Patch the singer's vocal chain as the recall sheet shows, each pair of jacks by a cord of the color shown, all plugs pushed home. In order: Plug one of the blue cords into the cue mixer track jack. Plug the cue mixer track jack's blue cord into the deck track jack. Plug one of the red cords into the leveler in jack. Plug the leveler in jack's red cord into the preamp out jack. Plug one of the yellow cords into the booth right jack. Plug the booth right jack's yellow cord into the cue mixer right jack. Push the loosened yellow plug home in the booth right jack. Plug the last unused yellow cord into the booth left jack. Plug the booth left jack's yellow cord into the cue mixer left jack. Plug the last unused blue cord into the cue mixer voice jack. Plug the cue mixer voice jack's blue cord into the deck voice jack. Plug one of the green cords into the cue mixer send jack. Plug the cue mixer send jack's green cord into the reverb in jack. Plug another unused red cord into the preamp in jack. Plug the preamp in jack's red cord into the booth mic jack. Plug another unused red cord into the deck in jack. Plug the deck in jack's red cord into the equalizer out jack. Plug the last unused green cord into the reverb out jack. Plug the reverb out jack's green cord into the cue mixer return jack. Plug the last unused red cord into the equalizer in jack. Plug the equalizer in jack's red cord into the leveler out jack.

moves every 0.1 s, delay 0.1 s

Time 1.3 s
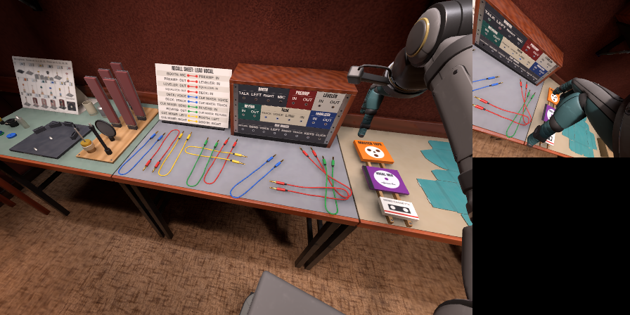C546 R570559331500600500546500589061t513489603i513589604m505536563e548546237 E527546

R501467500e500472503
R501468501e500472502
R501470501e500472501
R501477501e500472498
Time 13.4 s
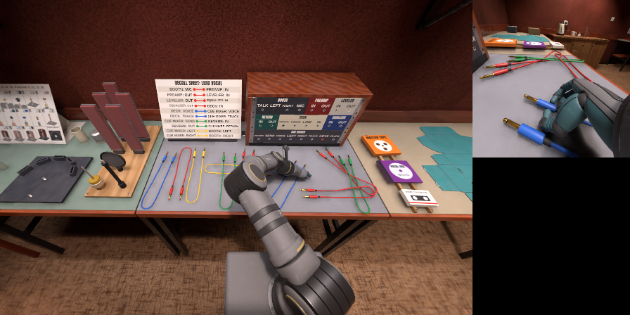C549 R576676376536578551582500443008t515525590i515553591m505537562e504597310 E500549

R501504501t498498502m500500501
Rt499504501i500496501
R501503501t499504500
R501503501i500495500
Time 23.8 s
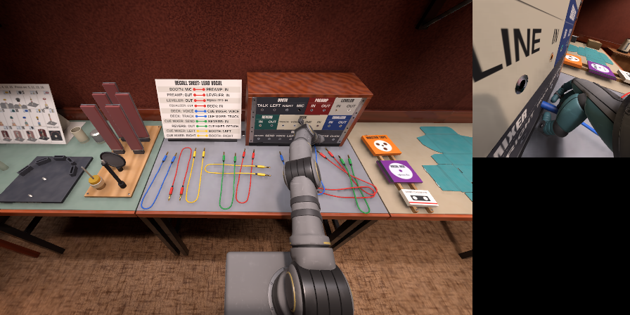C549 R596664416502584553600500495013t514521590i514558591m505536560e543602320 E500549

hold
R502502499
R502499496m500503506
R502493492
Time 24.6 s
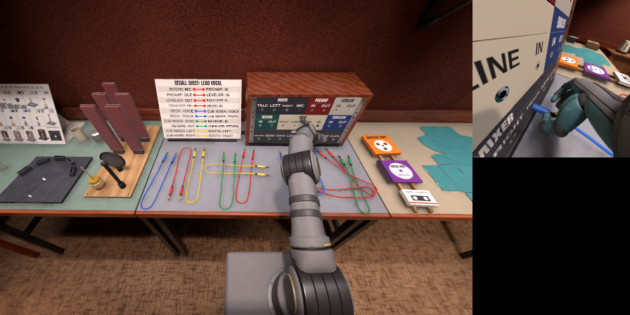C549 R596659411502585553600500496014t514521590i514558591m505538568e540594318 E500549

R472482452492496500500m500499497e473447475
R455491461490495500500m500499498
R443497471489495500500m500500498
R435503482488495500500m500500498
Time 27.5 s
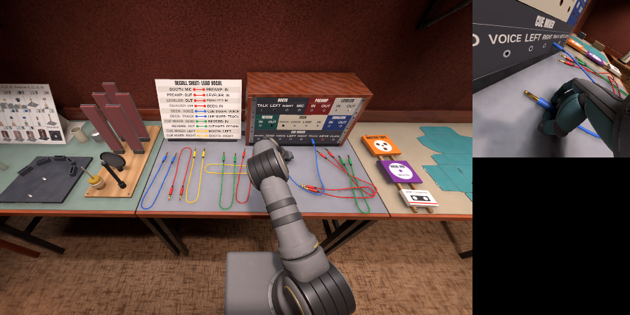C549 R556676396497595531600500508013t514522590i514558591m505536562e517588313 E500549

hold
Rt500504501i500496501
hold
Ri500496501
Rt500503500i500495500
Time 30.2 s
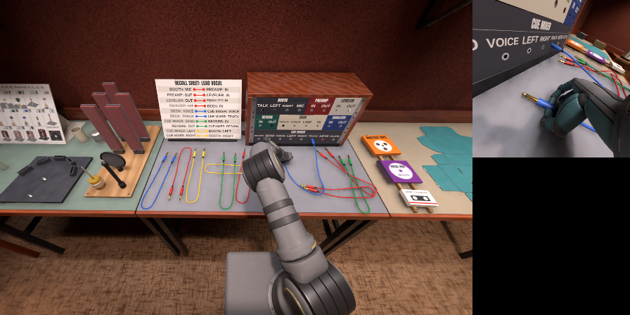C549 R556676396497591540600500508002t515528589i517547591m505537553e513588312 E500549

R502502499522500502500
R501502499519500502500
R501501500516500501500
hold
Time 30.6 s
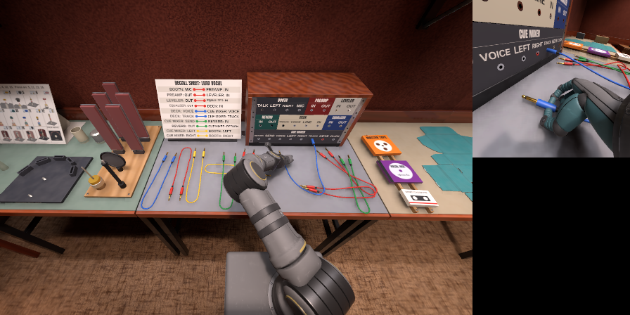C549 R556676396495579561600500509002t515528590i517547591m505537553e502594308 E500549

R501500501506500500500
hold
hold
hold
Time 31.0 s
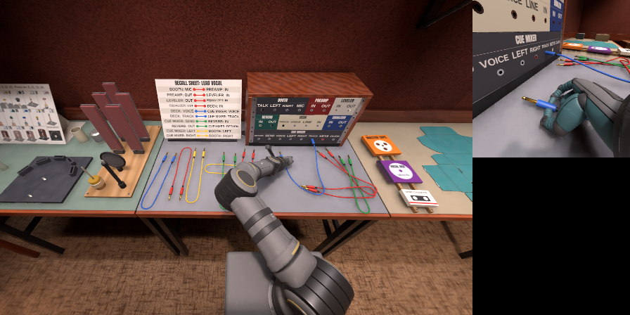C549 R556676397494574568600500509002t515528590i517547591m505537553e498599306 E500549

R501499498
R502496495t502510496
R502491489
R502485485499500500500t502506497i500494496
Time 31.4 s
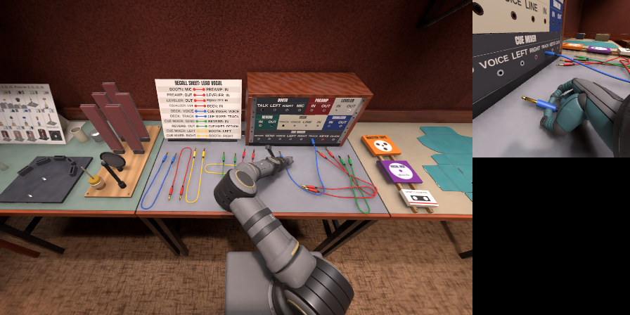C549 R556675396494573568600500509002t515528590i517547591m505537553e497599305 E500549

R501473485496502500500t502503498i499496498
R501463488491505500500
R499453497487507500500
R498447505483509499500t501505498
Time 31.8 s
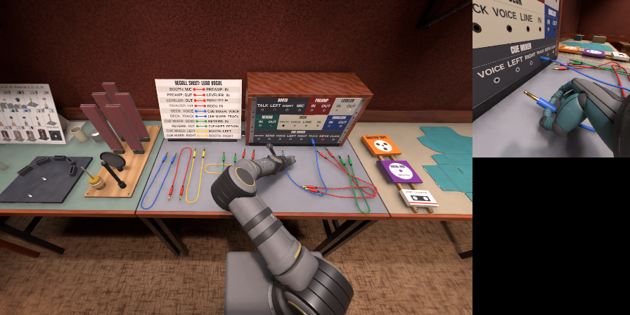C549 R557668391496576565600500507003t516527590i515547591m505537553e498590303 E500549

R496443514482509500500t500506498i501495498
R496442518482509500500t500505498i501496498
R496450522486507501500
R497463524490505501500t501504499
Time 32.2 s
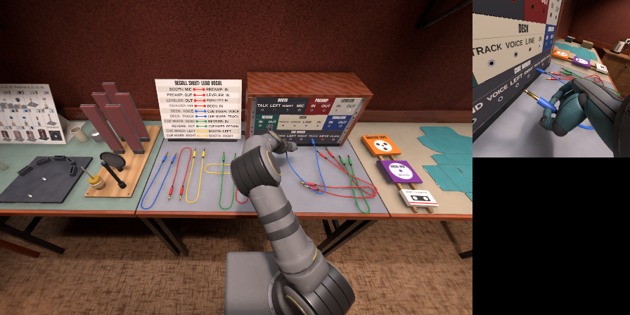C549 R556651394502587550600500497003t516527590i516547592m505537553e510575303 E500549

R498480524
R500494522t501505498
R501500517
R501502512t500504498
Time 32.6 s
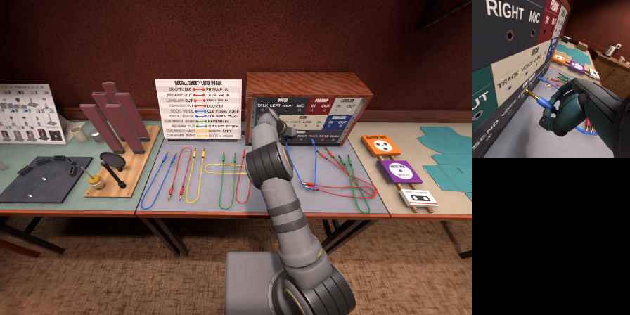C549 R555642401503591542600500492003t516527590i516547592m505537553e516577307 E500549

R501501507500500500500
R501500504
R501500502
hold
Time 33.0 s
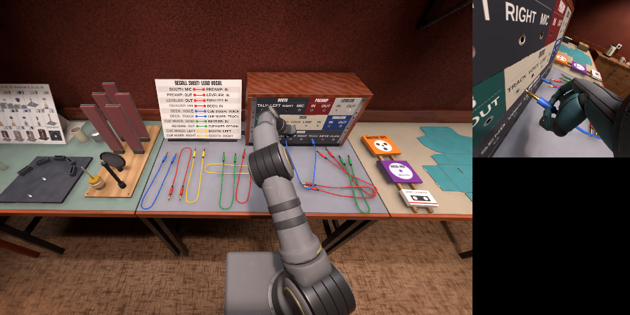C549 R555643404503591542600500492003t516527590i516547592m505537553e518580309 E500549

hold
hold
R501501500497499500500
R501502501495497500500
R501503501492496500500
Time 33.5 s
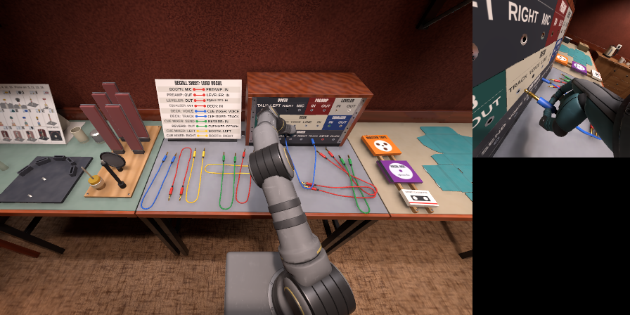C549 R555643405503591541600500493003t516527590i516547592m505537553e518580310 E500549

R501502502492495500500
R501501504
R501501506497498500500
R501500507
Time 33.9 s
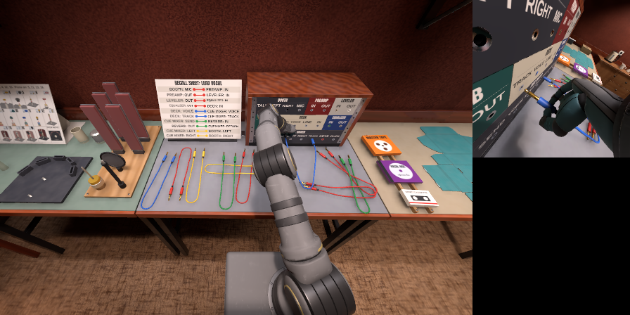C549 R555644405502594534600499497003t516527590i516547592m505537553e520582311 E500549

R500500507
R500499506
R501499504
R501498503504500500500
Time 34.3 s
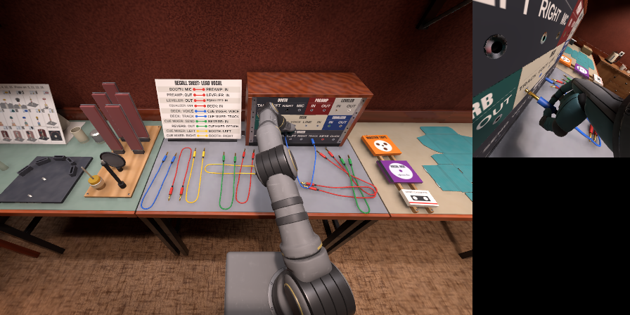C549 R555644408502594533600499497003t516527590i516547592m505537553e522585313 E500549

R501499501509500500500
R500498500513500500500
R500498500515500500500
R500497500516500500500
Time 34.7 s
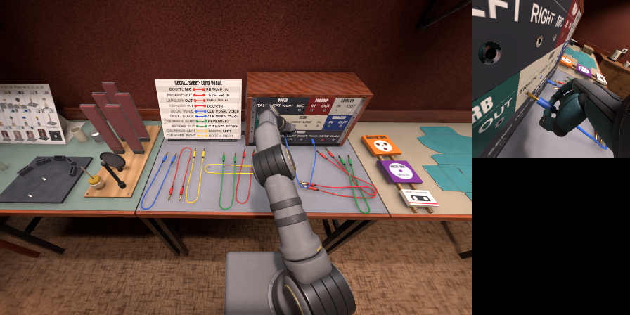C549 R555643408502591542600499497003t516527590i516547592m505537553e520583312 E500549

R501497501516500500500
R500498500514500500500
R501498500511500500500
R501499500507500500500
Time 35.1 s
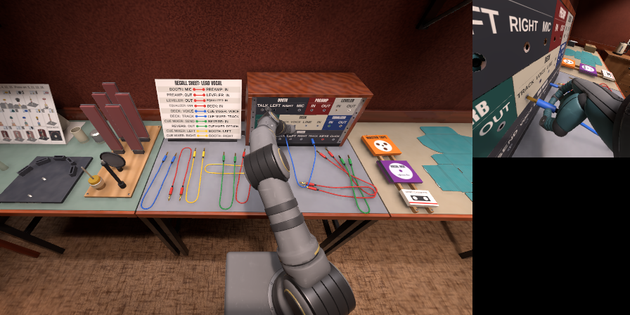C549 R555642409502582557600500497003t516527590i516547592m505537553e515580308 E500549

hold
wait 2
Rt501505498i501495497
Rt501509497i501492495
R500499501t501509496i502491494
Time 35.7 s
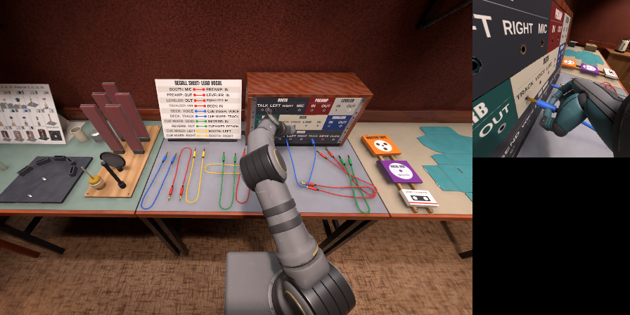C549 R555642409502580560600500497003t516527590i516547592m505537553e513579307 E500549

R501499502t501510496i502490495
R501499505
R499499509t500512494i498488493
R499499513t500515493i497486491
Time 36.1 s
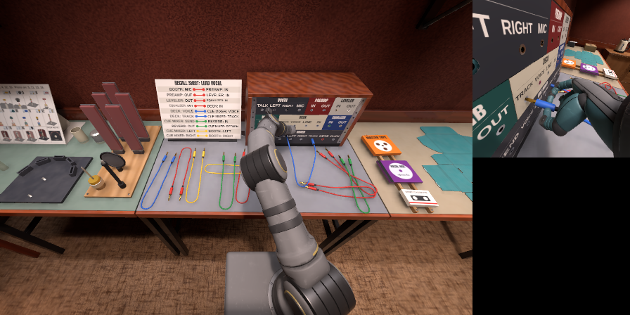C549 R555642410502580560600500497003t516528590i521547592m505537553e513580308 E500549

R499499516t502517491i499484488
R500500519t504518490i503482487
R500500519t505519489i504481485
R500500518t505520488i505480485
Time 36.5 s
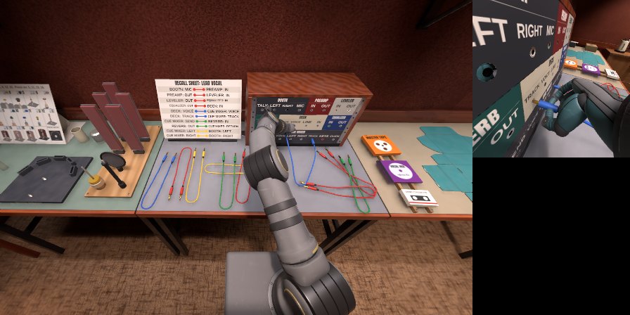C549 R555642414502580560600500497001t512529589i516547592m505538553e515583311 E500549

R500500519
R501500516
R501499512
R501499512
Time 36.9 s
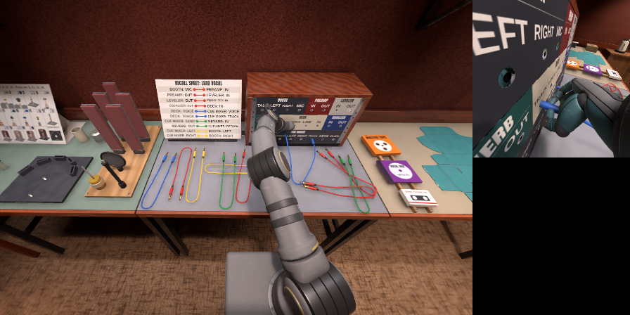C549 R555642417502580560600500496001t511529589i515547591m505538553e518587314 E500549

hold
hold
hold
R500500506
R500500503
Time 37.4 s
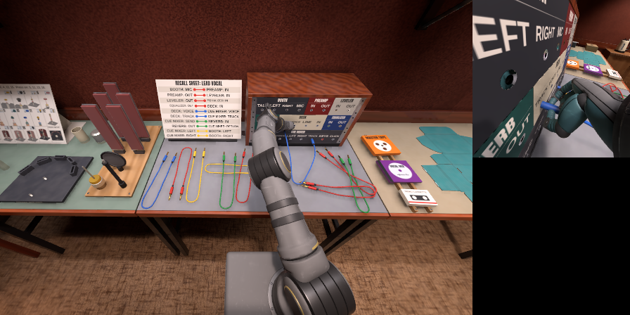C549 R555642418502580560600500496001t510529588i516547591m505538552e518587314 E500549

R500500500
R501500498
hold
R501499499
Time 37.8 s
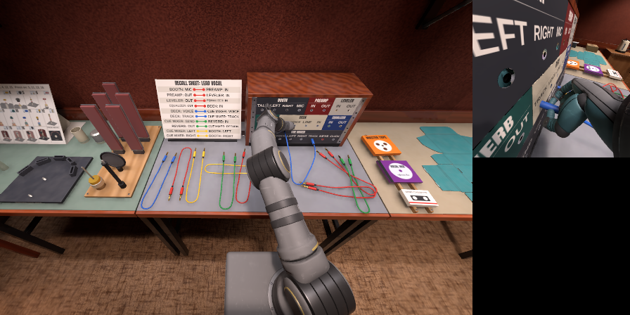C549 R555642417502580560600500497001t511529589i515547591m505538553e517586312 E500549

hold
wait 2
Rt504516492i504484490
Rt501506498i501494497
Rt500499500i500501500
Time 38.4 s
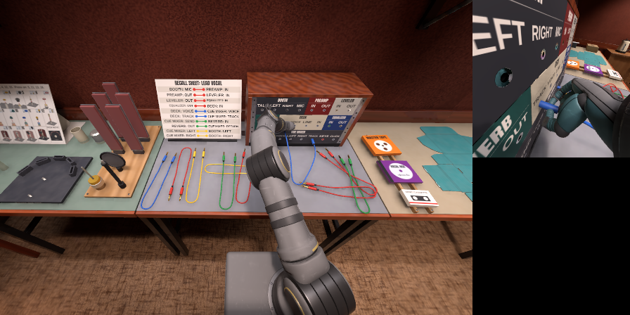C549 R555642416502580560600500497001t512529589i515547592m505537553e517585312 E500549

Rt500499500
Rt500498499i500501499
Ri500502499
Rt500494500i499507499m500500501
Rt502491502i499510499m500499505
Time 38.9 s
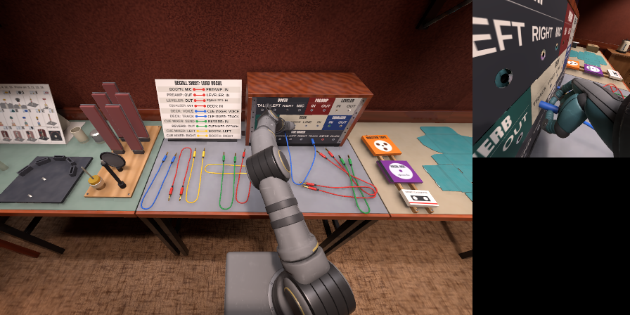C549 R555642416502580560600500497006t511526589i515550592m505538553e517585312 E500549

Rt502495501i499507500m500500505
Rt502500501m500500505
Rm500500502
Rm500500503
Rt501501500i500499500m500500504
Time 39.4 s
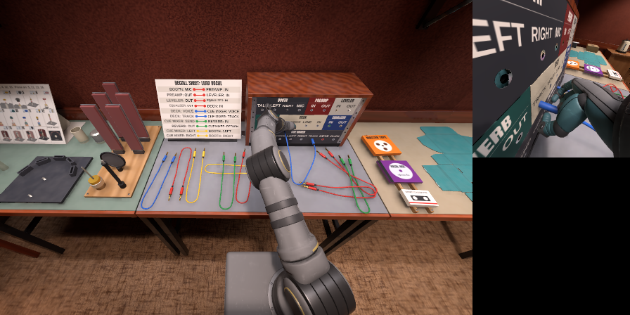C549 R555642416502580560600500497014t513521591i514558591m505537558e517585312 E500549

hold
Rm500500505
R501499499m500501506
R501496497m500501506
R501491493m500501506
R501485487m500501504
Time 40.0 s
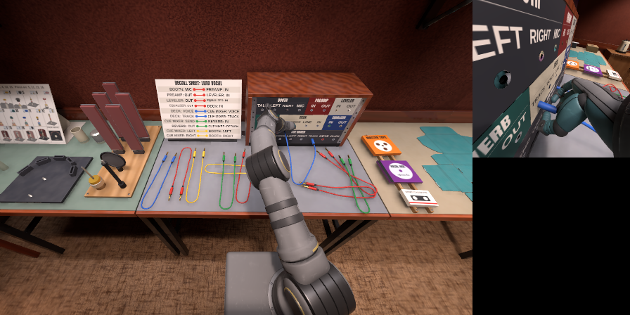C549 R555641415502580560600500497013t514522591i514557591m505536563e516584311 E500549

R500478476m500500499e493469480
R500474464m500500497
R500474452
R500477443m500500498
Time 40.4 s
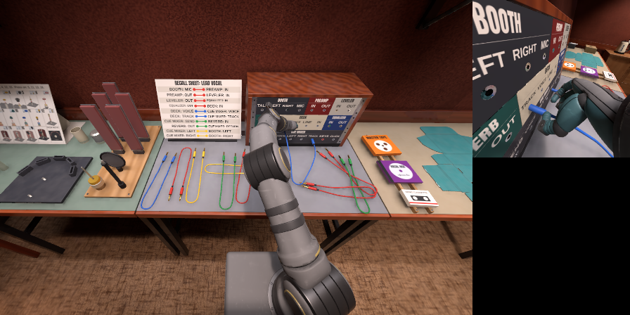C549 R555636409502580560600500498013t514522591i514557591m505537564e514576306 E500549

R500481438
R500484436
R500489442
R500492451
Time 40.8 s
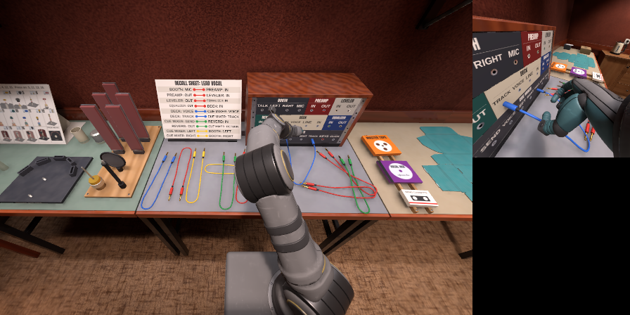C549 R555629390501579561600500498013t514522591i514557591m505537563e510562290 E500549

R501494464
R501496475
R501497486
hold
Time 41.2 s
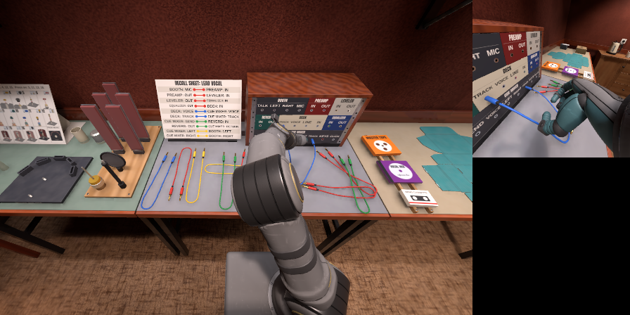C549 R554626376501580560600500498013t514522591i514557591m505537563e509556279 E500549

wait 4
R501500501
hold
hold
hold
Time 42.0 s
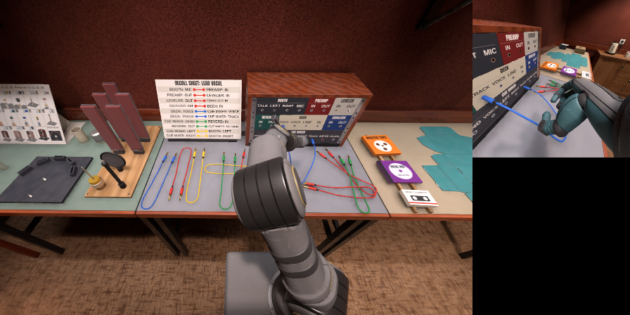C549 R554626375502580560600500497013t514522591i514557591m505537563e509555278 E500549

B500499500
B500491500
B500476500
R504500500500500500500 B499459500
B499447500
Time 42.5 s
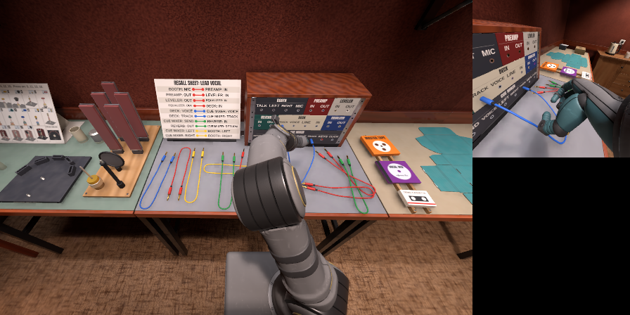C549 R555626375502580560600499497013t514522591i514557591m505537563e511555278 E500549

R503500500 B499442500
B499443500
B499451499
B500465499
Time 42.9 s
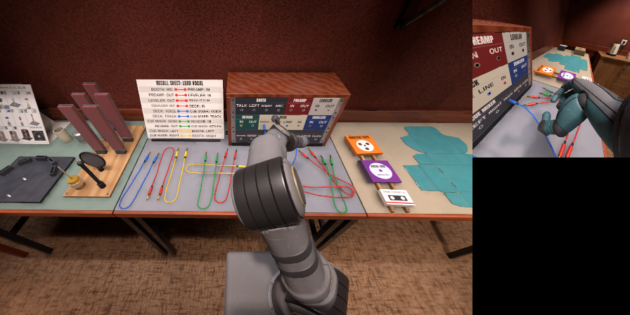C549 R555626375502580560600500497013t514522591i514557591m505537563e509555278 E500549

B500482500
hold
hold
hold
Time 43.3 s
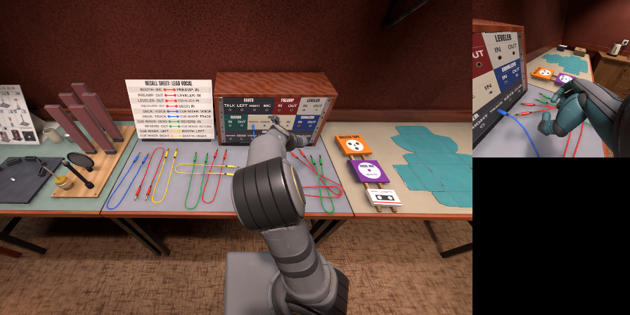C549 R555626375502580560600500498013t514522591i514557591m505537563e509555278 E500549

hold
hold
hold
R502505497500497500500
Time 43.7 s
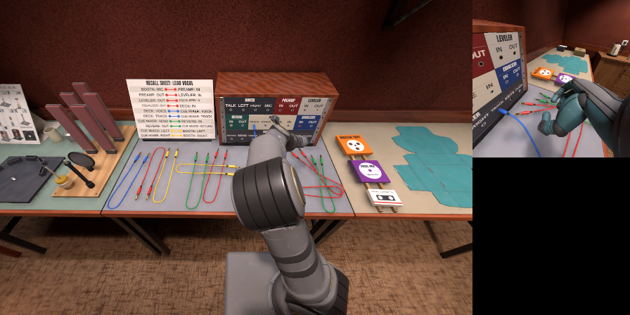C549 R555626375502580560600500497013t514522591i514557591m505537563e509555278 E500549

R503511493500492500500
R505519489500485500500
R506525485501478500500
R507529483501472500500
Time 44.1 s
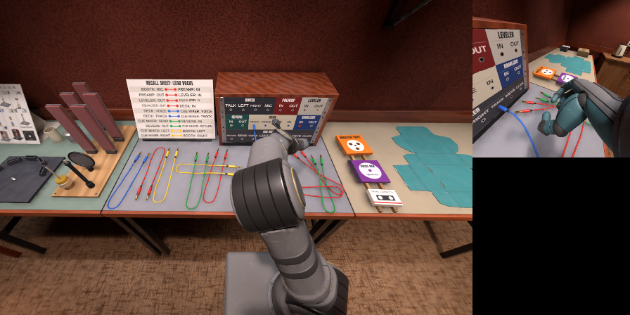C549 R555629373498580560600499504013t514522591i514557591m505537563e509555277 E500549

R506531482501467501500
R506530482500465501500
R506529483500464501500e491521529
R505527484501464501500e501521538
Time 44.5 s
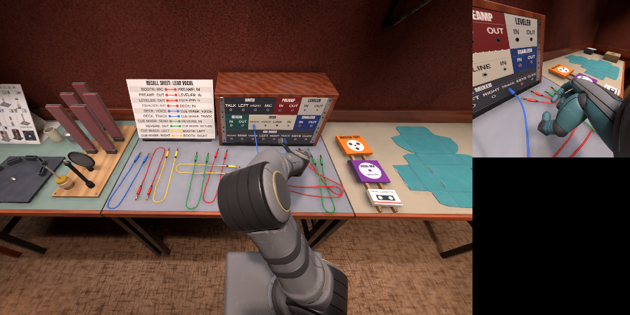C549 R556639368478579557593499537013t514522591i514557591m505537563e504559279 E500549

R505527485501464501500e511522544
R503528486501464502500e522522548
R502530487501464502500e529526550
R500535488501464502500e532531550
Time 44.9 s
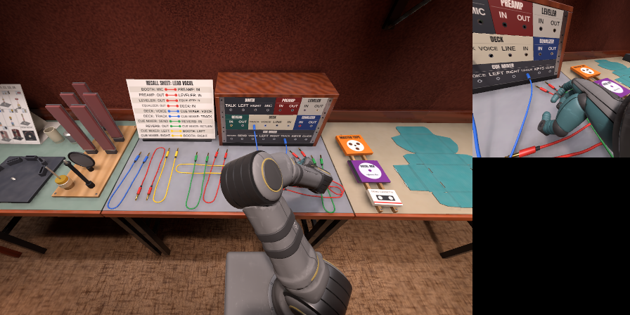C549 R557648362457579544571499571013t514522591i514557591m505537563e506566292 E500549

R497538489500465502500e533536546
R494537492500473502500e526534536
R492532496500482501500
R492524499500491501500
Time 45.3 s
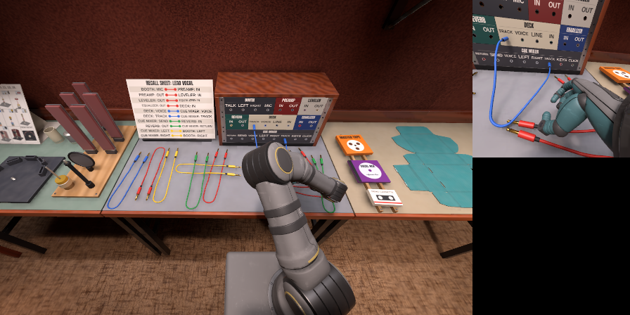C549 R556660358442578524539500592013t514522591i514557591m505537563e516576307 E500549

R493517501
R496510501
R497506501
hold
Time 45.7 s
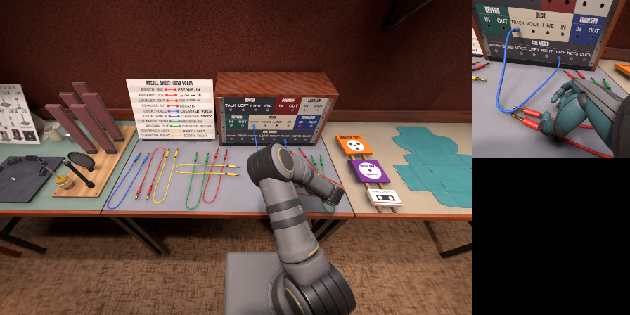C549 R553667357440578519531500595013t514522591i514557591m505537563e518581310 E500549

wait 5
R500500500
hold
hold
R498500500500499499500t499494500i499506500
R495500499499499498500t497488501i498511500
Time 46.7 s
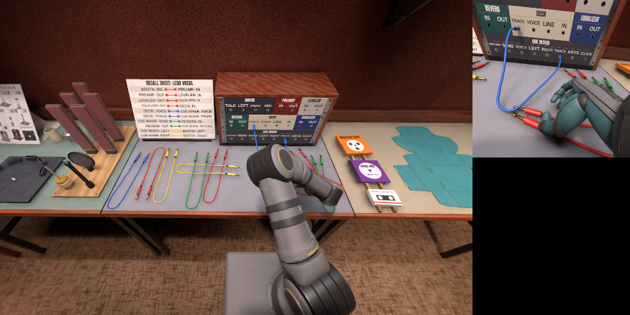C549 R553667357440578520531500595013t514522591i514557591m505537563e517582310 E500549

R491499497497499497500t499488503i499513503
R488499496495500496500t499490502
R486499495493499495500i500505502
R484500495492499494500e479492485
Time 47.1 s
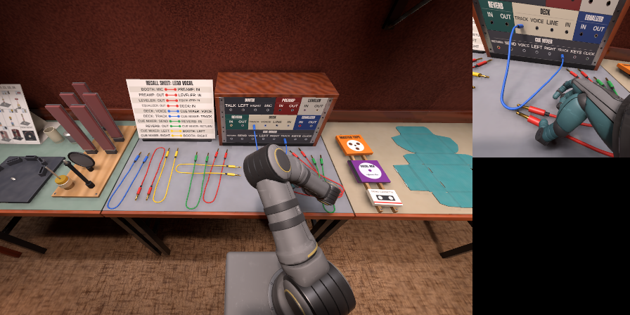C549 R551668356442580517530502595032t512509593i513570594m505537563e515580309 E500549

R483500495491499493500e477493483
R483500495490499492500
R483499495490498491500
R483499494489498491500
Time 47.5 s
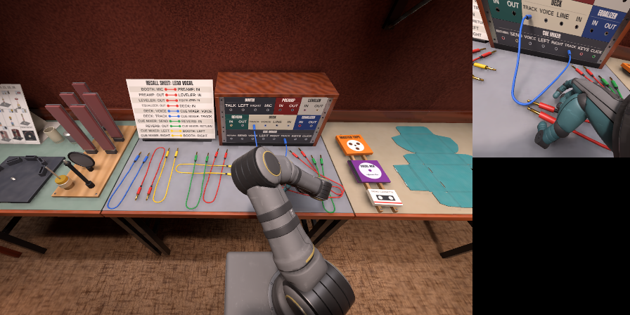C549 R545668355448585509530509595036t512506593i513572594m505537563e508577303 E500549

R482499495489498491500
R482500495490499491500
R483502495491499492500
R485504495492499493500e484500485
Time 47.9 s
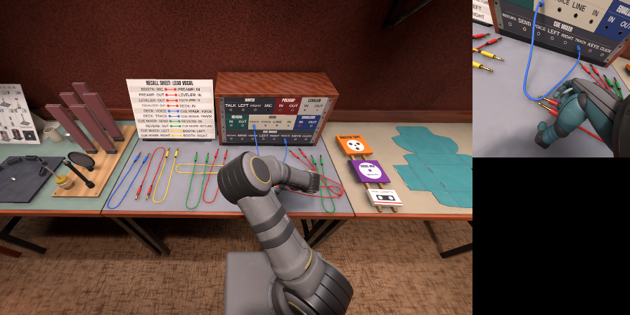C549 R540668352457590497529517594036t512506593i513572594m505537563e502574297 E500549

R490506497493499495500
R494508498495499497500
R498509500
R500509500
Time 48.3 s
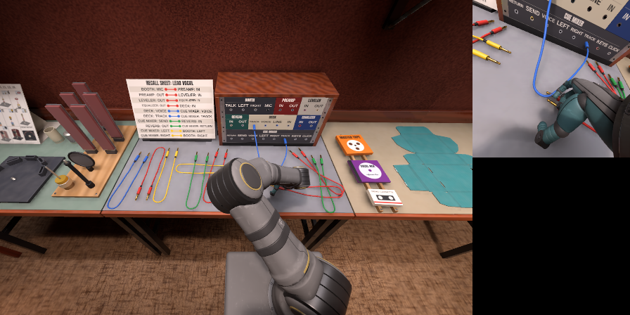C549 R536669351463592489530523593036t512506593i513572594m505537563e498575293 E500549

R501508500
R501507500
R500506500
hold
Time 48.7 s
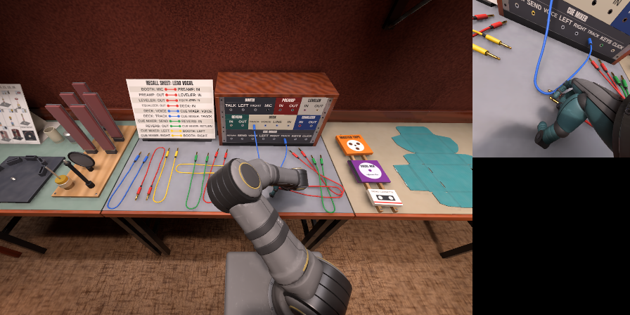C549 R536672351463592488530524593036t512506593i513572594m505537563e497576294 E500549

hold
hold
R500503498t501503499i500498498
R499503496t501510498i500492498
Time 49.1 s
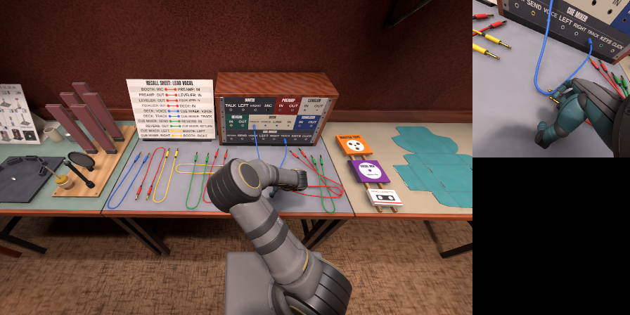C549 R536673351464593489530523593035t512506593i513571594m505537563e497577295 E500549

R498502493t502513497i501489498
R497501489499500500500t501510498i501490499
R495501484t500503499i500495500
R494499482i500497500e494496489
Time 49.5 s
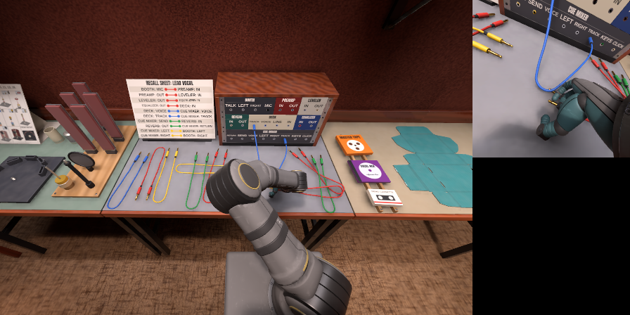C549 R535673349464592489530523593019t514518591i514561591m505537563e497576294 E500549

R496494484t500499500
R497488488t500501500
R501484495501500501500t500501500i500498500
R505483500502501502500t501506499i501493498m500500498
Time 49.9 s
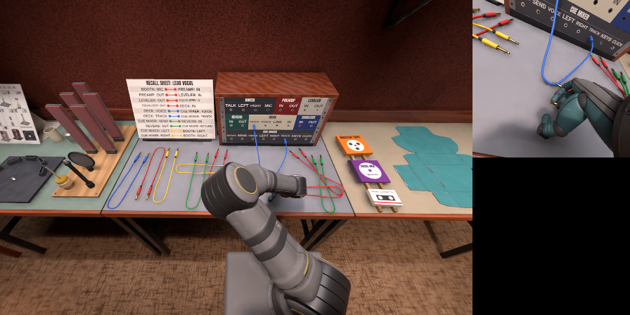C549 R533672344464593488530523593017t513518590i514558591m505537563e495574290 E500549

R511488506505501504500t500501500i500499500m500499500
R516493510507502506500t501501500i500502500
R520498512509502507500m500500501e514507523
R521500513510503508500e516510525
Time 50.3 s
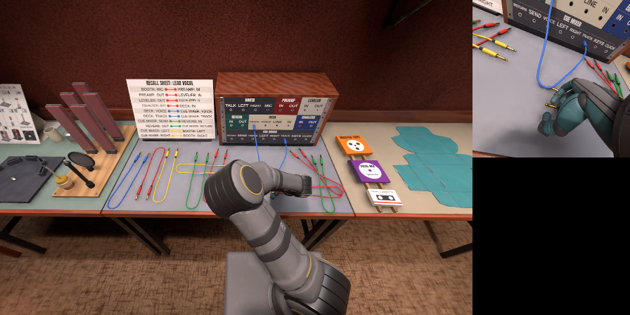C549 R536668345461592493530520593013t514521590i514556591m505536562e498571290 E500549

R521500513510503508500e516511525
R521500513511503509500
R521500512511503508500
R521500512511503508500
